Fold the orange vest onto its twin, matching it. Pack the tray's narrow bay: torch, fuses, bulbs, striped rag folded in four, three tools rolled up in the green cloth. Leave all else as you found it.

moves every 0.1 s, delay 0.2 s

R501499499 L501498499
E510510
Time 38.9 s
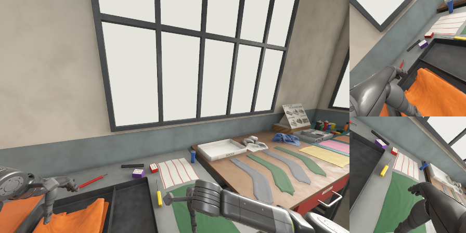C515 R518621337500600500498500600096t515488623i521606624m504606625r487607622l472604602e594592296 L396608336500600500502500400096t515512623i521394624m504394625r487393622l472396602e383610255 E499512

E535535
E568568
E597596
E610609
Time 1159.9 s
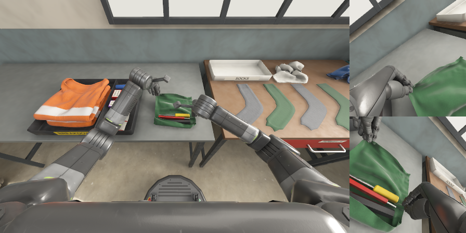C555 R523630340500600500514500599000t513545622i523550626m503551626r488551621l472553609e587604281 L471622373510599503500503400000t517454625i522444627m504456624r487453621l472451609e424605287 E500552

R494494493500498500500t500483501i501514501m499512501r500508499l500510500
R493494491500497500500t500487501i499512500m501510500r500509500
R491494489500496500500t501494500i499505499r500506500l500506500
R491496488500496500500t501499500m501502499
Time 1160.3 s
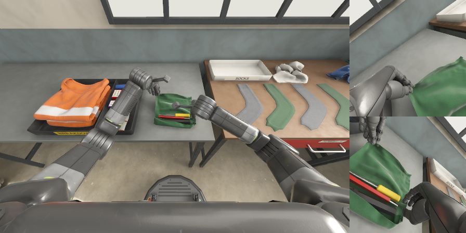C555 R521628338500600500511500599016t513531623i524563627m502562627r488559621l472562609e587604281 L471622373510599503500503400000t517454625i522444627m504456624r487453621l472451609e424605287 E500552

R490497487500496500500i499500500
R490499487500497500500t501500501i499500500
R491500487500497500500m501499500
R491501487500497500500t501501501
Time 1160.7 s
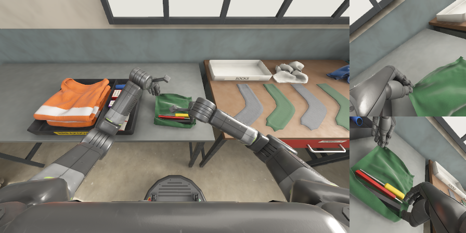C555 R517627333500600500506500600022t514528623i522566626m503565626r488565621l472566609e586605281 L471622373510599503500503400000t517454625i522444627m504456624r487453621l472451609e424605287 E500552

R492503486500497500500i499499500
R493503488500497500500
R495503490500497500500
R496502493
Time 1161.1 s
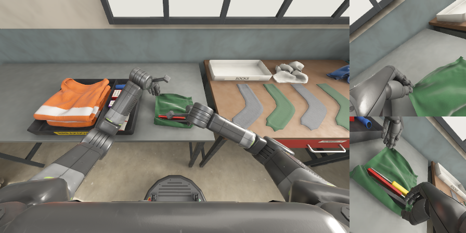C555 R514628328500600500502500600021t515529625i521565626m504564626r488565621l472566609e584606280 L471622373510599503500503400000t517454625i522444627m504456624r487453621l472451609e424605287 E500552

R497502495
R498501497
hold
hold
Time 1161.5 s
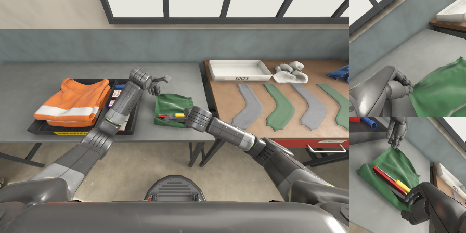C555 R513629326500600500500500600020t515529625i521564626m504564626r488565621l472566609e584608279 L471622373510599503500503400000t517454625i522444627m504456624r487453621l472451609e424605287 E500552

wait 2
R500500499
R501502499
R501504499
R501504498500499501500
R500505498
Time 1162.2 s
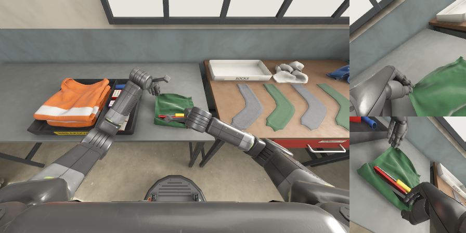C555 R513630326500600500500500600020t515529625i521564626m504564626r488565621l472566609e584608279 L471622373510599503500503400000t517454625i522444627m504456624r487453621l472451609e424605287 E500552

R500505498
R500505498
R500504498
R500504497
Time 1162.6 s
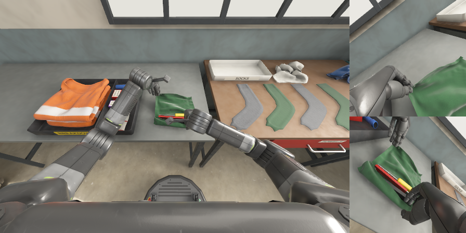C555 R513632325499600500499500600020t515529625i521564626m504564626r488565621l472566609e585609277 L471622373510599503500503400000t517454625i522444627m504456624r487453621l472451609e424605287 E500552

R500504497e502499500
R500503496
R500502497m500501500
R500499500500500500500
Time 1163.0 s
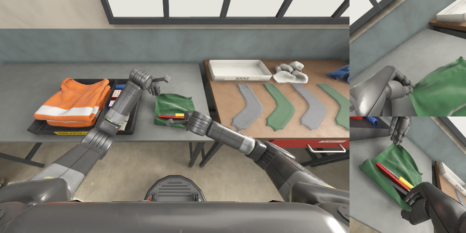C555 R513634325500600500499500600020t515529625i521564626m504564625r488565621l472566609e586609277 L471622373510599503500503400000t517454625i522444627m504456624r487453621l472451609e424605287 E500552

hold
hold
hold
hold
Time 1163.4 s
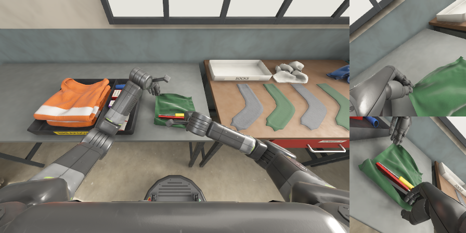C555 R513634325500600500499500600020t515529625i521564626m504564625r488565621l472566609e586609277 L471622373510599503500503400000t517454625i522444627m504456624r487453621l472451609e424605288 E500552

hold
R500498500
R500497500
R500495501
R500494501
R501493502500501500500
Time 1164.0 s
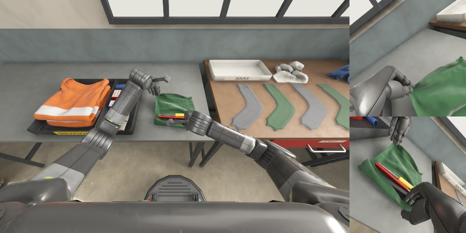C555 R513634325500600500499500600020t515529625i521564626m504564625r488565621l472566609e586608277 L471622373510599503500503400000t517454625i522444627m504456624r487453621l472451609e424605287 E500552

R503493502
R505494501
R508496500
R509498499 L500499499
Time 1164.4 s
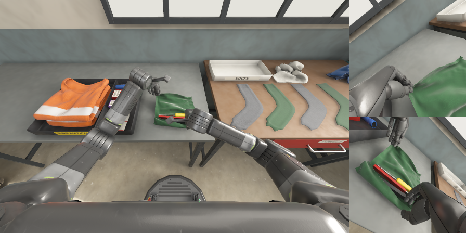C555 R514631326500600500500500600020t515529625i521564626m504565625r488565621l472566609e586607278 L471622373510599503500503400000t517454625i522444627m504456624r487453621l472451609e424605287 E500552

R509499499
R506503498
R503505498
R501506498
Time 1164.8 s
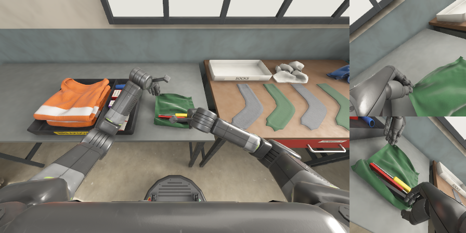C555 R517631326499600500500500600020t515529625i521564626m504565625r488565621l472566609e588607277 L471622373510599503500503400000t517454625i522444627m504456624r487453621l472451609e424605287 E500552

R500505497
R500504496
R500502497
hold
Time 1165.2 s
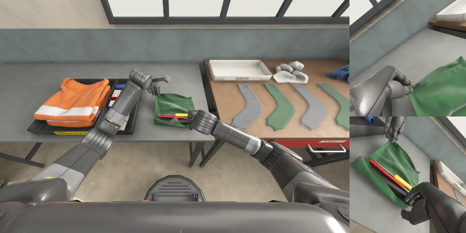C555 R517634325500600500500500600020t515529625i521564626m504565625r488565621l472566609e590608275 L471622373510599503500503400000t517454625i522444627m504456624r487453621l472451609e424605287 E500552

R500500499
hold
hold
hold
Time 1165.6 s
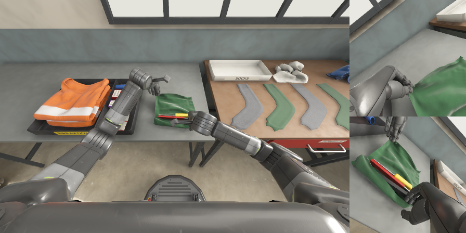C555 R517634325500600500500500600020t515529625i521564626m504565625r488565621l472566609e590608275 L471622373510599503500503400000t517454625i522444627m504456624r487453621l472451609e424605287 E500552

hold
R500499499500500499500
R500500499
hold
R500501498
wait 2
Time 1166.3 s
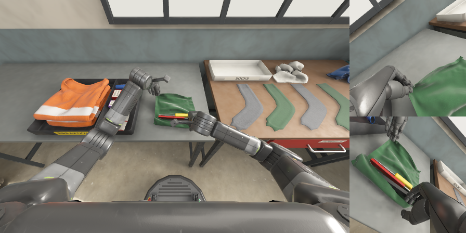C555 R517635325500600500500500600020t515529625i521564626m504565625r488565621l472566609e590608275 L471622373510599503500503400000t517454625i522444627m504456624r487453621l472451609e424605287 E500552

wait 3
R500500499
R500500499500499500500
R500501499
hold
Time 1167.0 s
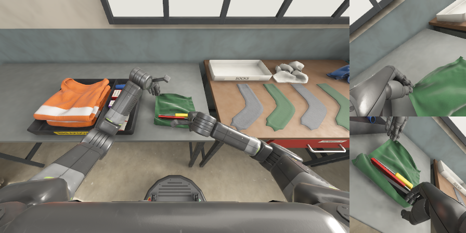C555 R518635324500600500499500600020t515529625i521564626m504565625r488565621l472566609e590608274 L471622373510599503500503400000t517454625i522444627m504456624r487453621l472451609e424605287 E500552

hold
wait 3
R500500499501500500500t500506500i500493500m500495500r500496500l500494500
hold
Rt500506500i500493500m500495500r500496500l501494500
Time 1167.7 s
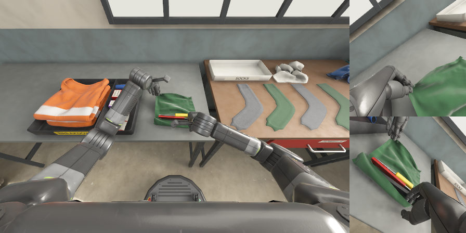C555 R518636324500600500499500600020t515529625i521564626m504565625r488565621l472566609e590608274 L471622373510599503500503400000t516454625i523444627m504456624r487453621l472451609e424605287 E500552

R499499500500501501500t500506500i500493500m500495500r500496500l501494500
Rt500505500i500493500m500495500r500496500l500494500
Rt500506500i500492499m500495500r500496500l500494500
Rt500506500i500493498m500495500r500496500l500494500
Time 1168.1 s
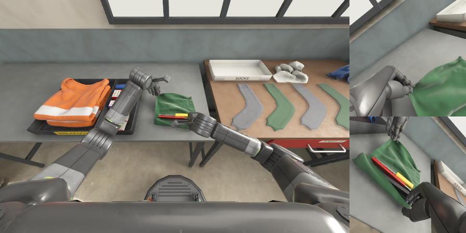C555 R517636325500600501500499600004t515537625i521555626m504557625r488559621l473557610e590608274 L471622373510599503500503400000t516454625i523444627m504456624r487453621l472451609e424605287 E500552

Rt500508499m500495500r500496500l500494500
Rt501503499i500497499m500494500r500496500
Rt501505498m500496499r500495500
Rt503523492i499488496m500495497r500494500
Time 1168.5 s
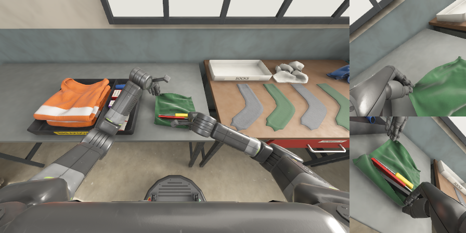C555 R517636325500600500500500600000t514539626i521551626m504552626r488554621l472550610e590608274 L471622373510599503500503400000t516454625i523444627m504456624r487453621l472451609e424605287 E500552

Rt506540480i497480490m501492494
Rt508551469i496474486m501487492
hold
Rt508547470
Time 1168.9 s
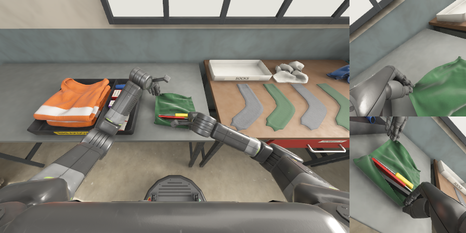C555 R517636325500600500500500600000t514540625i522549625m504551626r488548621l472549610e590608274 L471622373510599503500503400000t516454625i523444627m504456624r487453621l472451609e424605287 E500552

hold
hold
hold
hold
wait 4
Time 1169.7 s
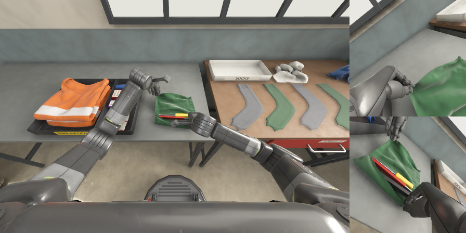C555 R517636325500600500500500600000t514542625i522549625m506552626r488547621l472549610e590608274 L471622373510599503500503400000t516454625i523444627m504456624r487453621l472451609e424605287 E500552

hold
hold
hold
hold
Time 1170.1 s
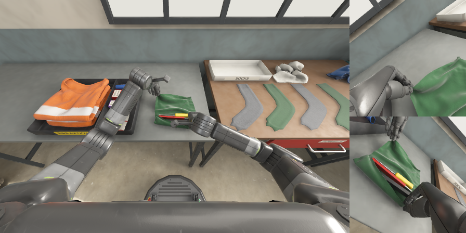C555 R517636325500600500500500600000t514542625i522549625m506552626r488547621l472549610e590608274 L471622373510599503500503400000t517454625i523444627m504456624r487453621l472451609e424605287 E500552

hold
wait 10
R500498499
R500497499
R500494500
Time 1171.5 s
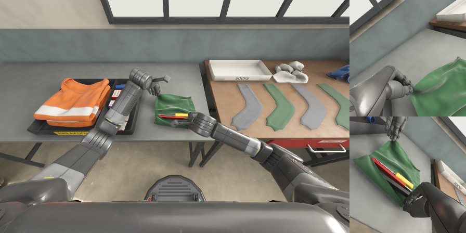C555 R517636325500600500500500600000t514542625i522549625m506552626r488547621l472549610e590608274 L471622373510599503500503400000t516454625i523444627m504456624r487453621l472451609e424605287 E500552

R500493501499499499500
R500491502498499499500
R501491503
R501490504497500500500
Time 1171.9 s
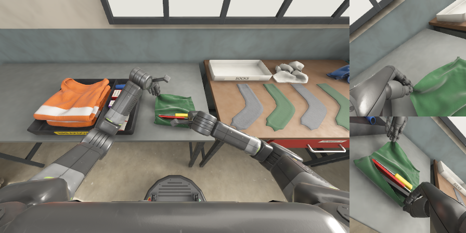C555 R517634325500600499499501600000t514542625i522549625m506552626r488547621l472549610e589608275 L471622373510599503500503400000t517453625i523444627m504456624r487453621l472451609e424605287 E500552

R501491505497500500500
R500491506496500500500
R500493507496500500500
R500494508496500500500
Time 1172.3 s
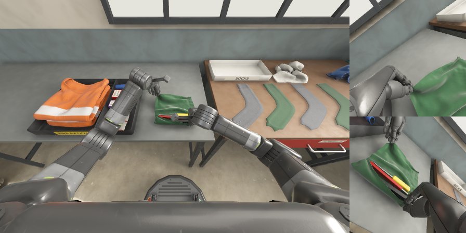C555 R518630327500600495499505600000t514542625i522549625m506553626r488547621l472549610e588606278 L471622373510599503500503400000t517453625i523444627m504456624r487453621l472451609e424605287 E500552

R500495509496500500500
R501497509496500500500
R501499509496500500500
R501500510496500500500
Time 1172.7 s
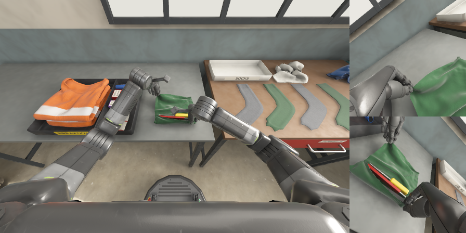C555 R518629331500599489499511599000t514542625i522549625m506553626r488547621l472549610e586604281 L471622373510599503500503400000t517453625i523444627m504456624r487453621l472451609e424605287 E500552

R500501509496500500500
R500502508497500500500
R501502506498500500500
R501502504498500500500
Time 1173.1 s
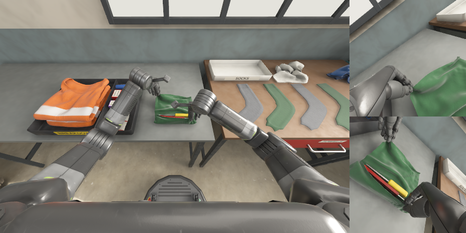C555 R518630334500599483499517599000t514543625i522549625m506553626r488547621l472549610e585603283 L471622373510599503500503400000t517453625i523444627m504456624r487453621l472451609e424605287 E500552

R500501502
R500500501
hold
hold
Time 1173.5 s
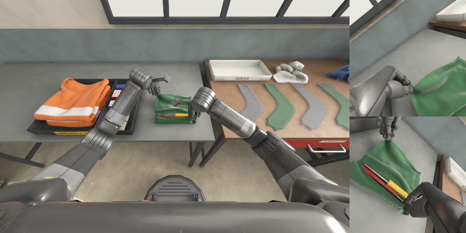C555 R518631336500598481499519598000t514543625i522549625m506553626r488547621l472549610e584603284 L471622373510599503500503400000t517453625i523444627m504456624r487453621l472451609e424605287 E500552

hold
hold
hold
R501500499
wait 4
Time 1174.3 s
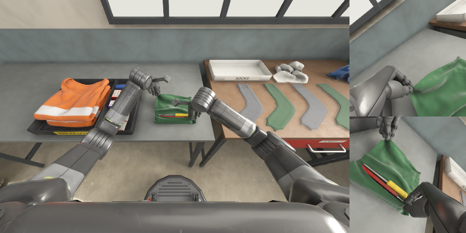C555 R519631336500598482499518598000t514543625i522549625m506553626r488547621l472549610e584603283 L471622373510599503500503400000t517453625i523444627m504456624r487453621l472451609e424605287 E500552

R500499500499501500500
R501499501
R501499502
hold
R500499501
hold
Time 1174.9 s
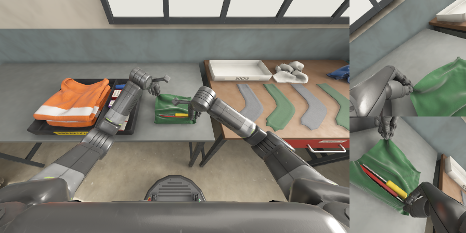C555 R519631336500598481500519598000t514543625i522549625m506553626r488547621l472549610e584603284 L471622373510599503500503400000t517453625i523444627m504456624r487453621l472451609e424605287 E500552

hold
hold
Rt507542475i496477488m499487493r500501500l500502500
R501499500t504523488i498492496m498495496r499507501l498507501
R501499500501500500500t501499498i499506500m497504498r500508500l500512500
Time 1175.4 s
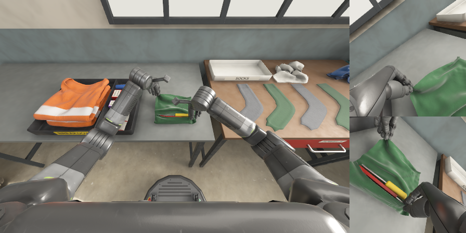C555 R519631337500598481500519598000t514543625i522549625m507553626r488547621l472549610e584603284 L471622373510599503500503400000t517453625i523444627m504456624r487453621l472451609e424605287 E500552

R501499501t501489500i500512501m497508499r500512500
R500499501501500500500t502488501i500512500m498508500r500509500l501506499
R500499500501500500500t501490501m499505501l501505499
Rt500497500i499502499
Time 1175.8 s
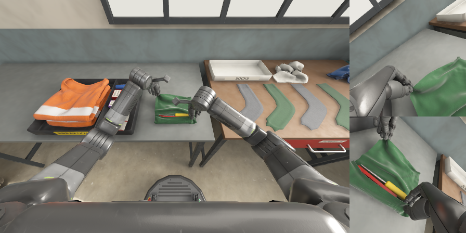C555 R519631337500598481500519598001t514540623i521556626m505557625r487556621l472559610e584603284 L471622373510599503500503400000t517453624i523443627m504457624r487453621l472451609e424605287 E500552

Ri500499500m500499500l500502500
Rt500501500
Ri500499500
hold
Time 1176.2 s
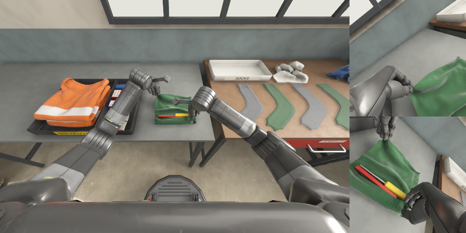C555 R519631337500598482500518598014t515532624i521561625m504561625r487562622l472564609e584603284 L471622373510599503500503400000t517453624i523443627m504457624r487453621l472451609e424605287 E500552

hold
R500498501502500500500t500495500i500506500m500506500r500506500l500506500
R500497503505500500500t500494500
R501496505507500500500e505497500
R501496508508500500500
R502496511509500500500
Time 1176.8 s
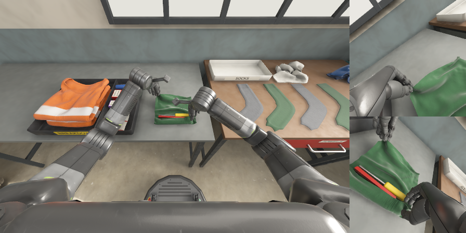C555 R519630339500599486500514599024t515527624i521567625m504566625r487567622l472569609e585603283 L471622373510599503500503400000t517453624i523443627m504457624r487453621l472451609e424605287 E500552

R501496513509500500500
R501496514507500500500
R501496514505500500500
R501495514503500500500
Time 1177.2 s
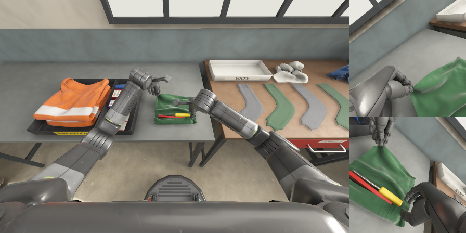C555 R520629343500600496500504600026t515526624i521567625m504567625r487568622l472570609e586602283 L471622373510599503500503400000t517453624i523443627m504457624r487453621l472451609e424605287 E500552

R500493515502500501500
R500492515502500501500
R500492514502500501500
R500493514501500502500
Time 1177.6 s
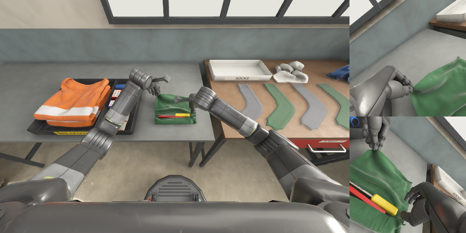C555 R520628349500600501500499600026t515526624i521567625m504567625r487568622l472570609e586601285 L471622373510599503500503400000t517453624i523443627m504457624r487453621l472451609e424605287 E500552

R501493514501500502500
R501494515
R500495515501500501500
R500497515501500501500
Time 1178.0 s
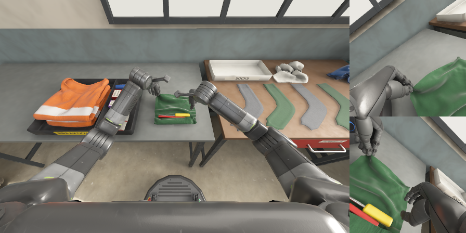C555 R520625355498600503500497600026t515526624i521567625m504567625r487568622l472570609e585600287 L471622373510599503500503400000t517453624i523443627m504457624r487453621l472451609e424605287 E500552

R499498515
R500499515
R499499515501500501500
R499499516
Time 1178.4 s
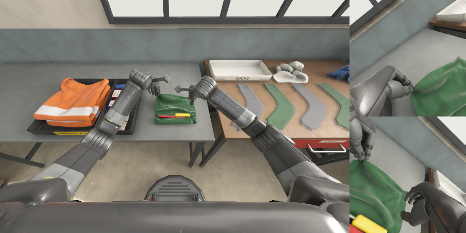C555 R520624363497600504500496600026t515526624i521567625m504567625r487568622l472570609e582598289 L471622373510599503500503400000t517453624i523443627m504457624r487453621l472451609e424605287 E500552

R498499516
R499500515501500500500
R499500515e495494506
R499500513501500501500
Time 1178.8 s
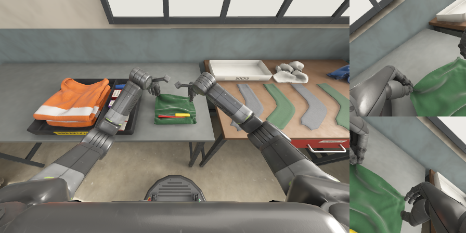C555 R519624369496600504499496600026t515526624i521567625m504567625r487568622l472570609e580597291 L471622373510599503500503400000t517453624i523443627m504457624r487453621l472451609e424605287 E500552

R498500511
R499500507
R499500505
hold
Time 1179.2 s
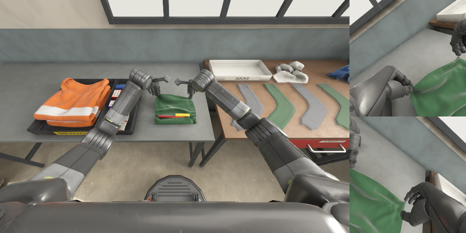C555 R519625374495600505500495600026t515526624i521567625m504567625r487568622l472570609e578595293 L471622373510599503500503400000t517453624i523443627m504457624r487453621l472451609e424605287 E500552

hold
R500499499
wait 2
R500500501
R500502502500500499500
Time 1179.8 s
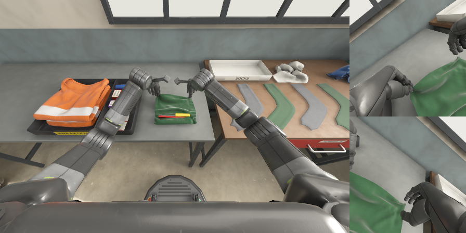C555 R519625376495600505500495600026t515526624i521567625m504567625r487568622l472570609e577595294 L471622373510599503500503400000t517453624i523443627m504457624r487453621l472451609e424605287 E500552

R499504504
R498505505500500499500
R499508506499500499500
R499510506
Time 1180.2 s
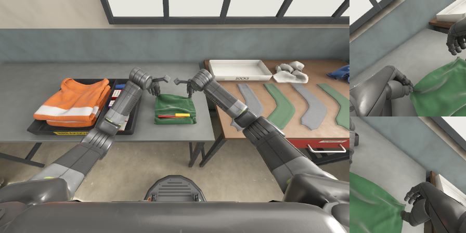C555 R518627377496600505500495600026t515526624i521567625m504567625r487568622l472570609e576595294 L471622373510599503500503400000t517453624i523443627m504457624r487453621l472451609e424605287 E500552

R499512505
R499512504
R499511502
R500510501
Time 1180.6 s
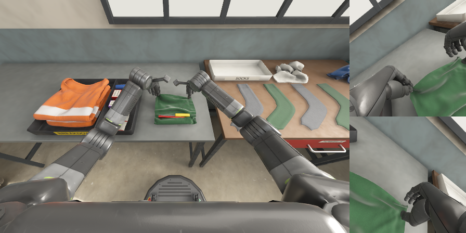C555 R518632380496600504499496600026t515526624i521567625m504567625r487568622l472570609e573595295 L471622373510599503500503400000t517453624i523443627m504457624r487453621l472451609e424605287 E500552

R500507500
R500505499
hold
hold
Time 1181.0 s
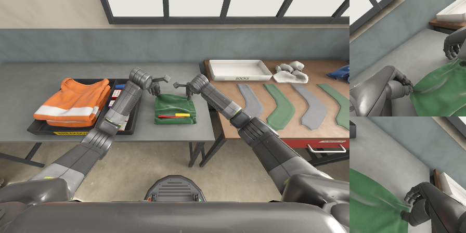C555 R518635380496600504499496600026t515526624i521567625m504567625r487568622l472570609e572596294 L471622373510599503500503400000t517453624i523443627m504457624r487453621l472451609e424605287 E500552

hold
R500499500
R500500500
R500500499
R500501499
R500501499
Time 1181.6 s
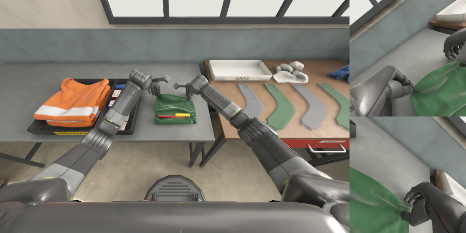C555 R518636381496600504499496600026t515526624i521567625m504567625r487568622l472570609e572597294 L471622373510599503500503400000t517453624i523443627m504457624r487453621l472451609e424605287 E500552

R500502499
R500502499
hold
hold
hold
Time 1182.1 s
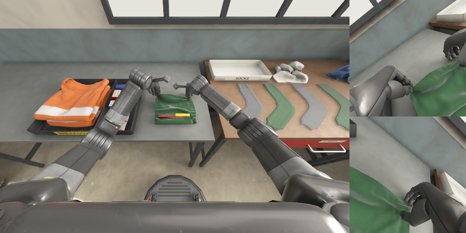C555 R518637381496600504499496600026t515526624i521567625m504567625r487568622l472570609e571597294 L471622373510599503500503400000t517453624i523443627m504457624r487453621l472451609e424605287 E500552

hold
Rt500504500i500497500m500496500r500496500l500497500
Rt500505500i500495500m500495500r500495500l500495500
Rt500505500i500495500m500495500r500494500l500495500
Rt500504500i500495500m500495500r500494500l501495500
Rt500504500i500495500m500495500r500494500l501495500 Lm500501499
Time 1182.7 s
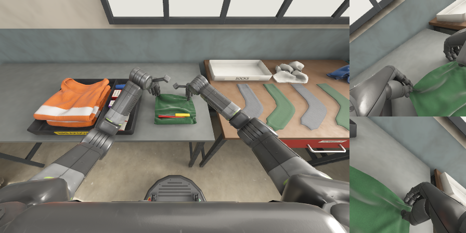C555 R518637381496600504499496600018t515530624i521563625m504562625r487563622l472565609e571597294 L471622373511599503500503400000t516452624i522443628m505464619r487453621l472451609e424605287 E500552

Rt500504500i500495500m500495500r500494500l500495500
Rt500504500i500494500m500494500r500494500l500495500
Rt500504500i500494500m500494500r500494500l500495500
Rt500504500i500494500m500494500r500494500l500495500
